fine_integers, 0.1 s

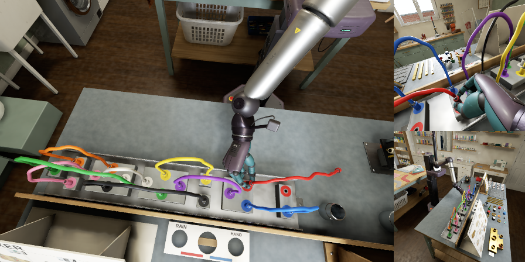R 717 -220 948, 47 55 -69, 77 -64 0, 2, tips 13 35 124, 16 58 125, 7 45 62, -10 43 56, -22 42 51. Base. Camera 822 -372 1506, -41 -5 -91, -13 99 1
71721,-21971,94752,-23716,-11072,-10187,188,1269,3495,12368,1624,5842,12522,680,4526,6250,-995,4344,5564,-2191,4172,5097,0,0,0

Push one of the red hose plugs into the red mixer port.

71716,-21964,94762,-23705,-11058,-10190,58,2287,6993,10570,2288,2428,10613,677,4528,6242,-1005,4368,5536,-2120,4094,5086,-2,6,0
